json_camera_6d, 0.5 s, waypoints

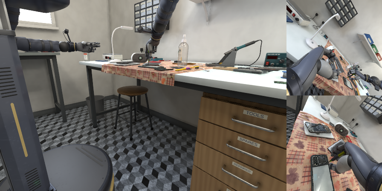R 37 -243 944, -6 90 43, -23 -43 87, 23, tips 15 28 124, 24 66 126, 7 66 125, -10 40 66, -21 39 59. L -338 -366 1042, 95 9 -31, -33 28 -90, 35, tips 15 -22 124, 24 -72 125, 6 -72 125, -10 -40 66, -22 -39 59. Base. Camera 856, 0 -96 -29
{"right": {"position": [0.037, -0.243, 0.944], "rotation": [-0.971, 0.050, -0.232, -0.230, -0.433, 0.871], "gripper": 0.023, "thumb": [0.015, 0.028, 0.124], "index": [0.024, 0.066, 0.126], "middle": [0.007, 0.066, 0.125], "ring": [-0.010, 0.040, 0.066], "little": [-0.021, 0.039, 0.059]}, "left": {"position": [-0.338, -0.366, 1.042], "rotation": [-0.005, -0.956, -0.293, -0.327, 0.278, -0.903], "gripper": 0.035, "thumb": [0.015, -0.022, 0.124], "index": [0.024, -0.072, 0.125], "middle": [0.006, -0.072, 0.125], "ring": [-0.010, -0.040, 0.066], "little": [-0.022, -0.039, 0.059]}, "base": [0.000, 0.000, 0.000]}

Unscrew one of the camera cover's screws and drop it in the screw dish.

{"right": {"position": [0.034, -0.232, 0.944], "rotation": [-0.987, -0.070, 0.145, 0.161, -0.426, 0.890], "gripper": 0.023, "thumb": [0.015, 0.027, 0.124], "index": [0.024, 0.066, 0.126], "middle": [0.006, 0.066, 0.125], "ring": [-0.010, 0.040, 0.066], "little": [-0.021, 0.039, 0.060]}, "left": {"position": [-0.337, -0.366, 1.043], "rotation": [-0.003, -0.957, -0.292, -0.327, 0.277, -0.904], "gripper": 0.035, "thumb": [0.016, -0.022, 0.124], "index": [0.024, -0.071, 0.125], "middle": [0.006, -0.072, 0.125], "ring": [-0.010, -0.040, 0.066], "little": [-0.021, -0.039, 0.059]}, "base": [0.000, 0.000, 0.000]}
